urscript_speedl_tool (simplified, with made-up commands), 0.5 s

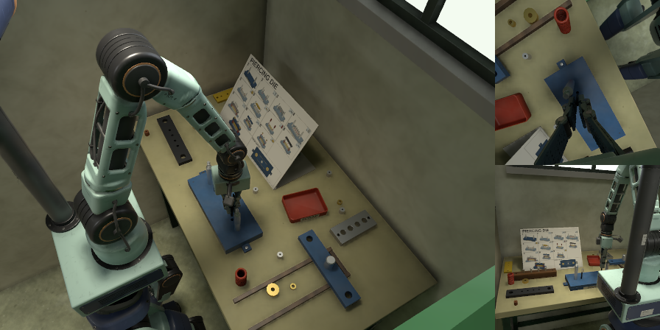R -31 986 580, 0 100 0, -97 0 -23, 7. Base. Camera 1099, 1 80 60, 100 -2 0

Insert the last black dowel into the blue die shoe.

speedl(in_tool([-0.001, 0.000, 0.009, 0.00, 0.00, 0.00]), a=5)
rq_move(255)
set_base([0.000, 0.000, 0.000])
